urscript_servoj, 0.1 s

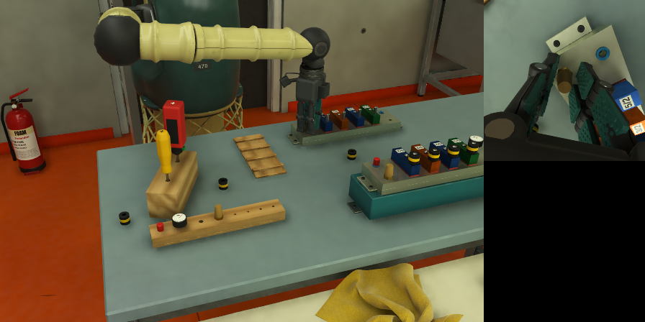R joints 103 9 82 104 101 81 -128, 584 210 58, -1 0 -100, -66 75 0, 24. Torso joints 555. Base. Camera 1681 -320 677, -82 25 -52, 30 95 -2
servoj([1.7933, 0.1576, 1.4373, 1.8169, 1.7671, 1.4223, -2.2360])
rq_move(200)
set_torso([0.555])
set_base([0.000, 0.000, 0.0000])

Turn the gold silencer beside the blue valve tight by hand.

servoj([1.7702, 0.1593, 1.4612, 1.8144, 1.7506, 1.4497, -2.6393])
set_base([0.000, 0.000, -0.0002])
